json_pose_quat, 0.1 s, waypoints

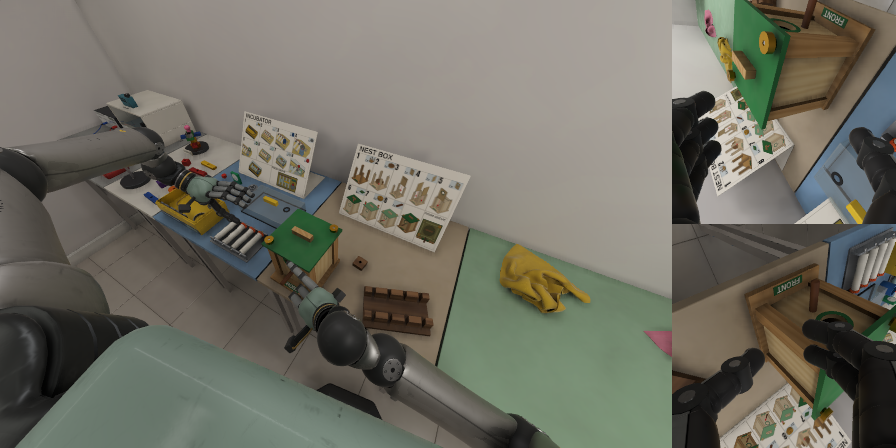R 337 169 172, 46 48 -74, 16 78 61, 32, tips 0 -25 145, 23 24 146, 0 24 147, -23 102 129. L 494 470 237, 12 -82 -55, -6 55 -83, 110, tips 0 65 145, 23 -63 147, 0 -63 146, -23 -62 147. Base. Head 20 48. Camera 128 30 729, 63 22 -75, 34 -94 0
{"right": {"position": [0.337, 0.169, 0.172], "rotation": [0.201, 0.153, 0.921, 0.296], "gripper": 0.032, "thumb": [0.000, -0.025, 0.145], "index": [0.023, 0.024, 0.146], "middle": [0.000, 0.024, 0.147], "ring": [-0.023, 0.102, 0.129]}, "left": {"position": [0.494, 0.470, 0.237], "rotation": [0.039, -0.056, 0.879, -0.471], "gripper": 0.110, "thumb": [0.000, 0.065, 0.145], "index": [0.023, -0.063, 0.147], "middle": [0.000, -0.063, 0.146], "ring": [-0.023, -0.062, 0.147]}, "base": [0.000, 0.000, 0.000], "head": [0.342, 0.842]}

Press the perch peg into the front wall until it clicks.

{"done": true}
